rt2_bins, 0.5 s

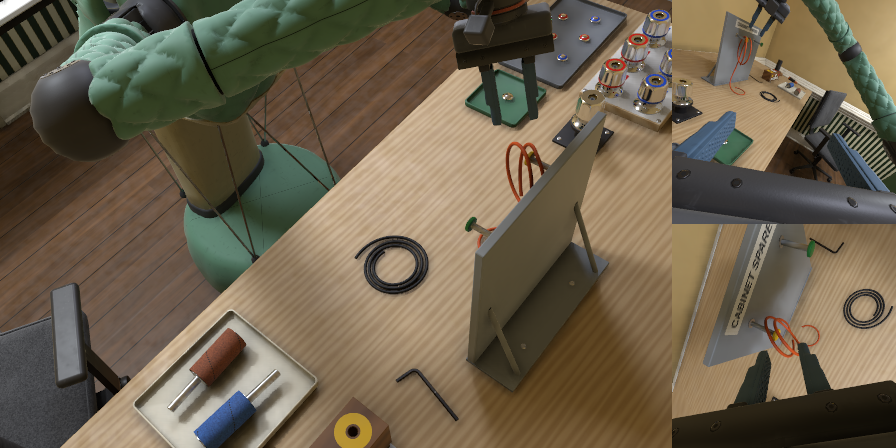R 850 -230 275, 35 -25 -90, -87 -45 -21, 33. L 622 186 199, 14 -98 -12, -97 -16 20, 110. Camera 1057 -813 878, -41 44 -80, 83 54 -13

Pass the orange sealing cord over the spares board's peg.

0 129 130 111 126 134 186 178 128 128 128 128 128 128 0
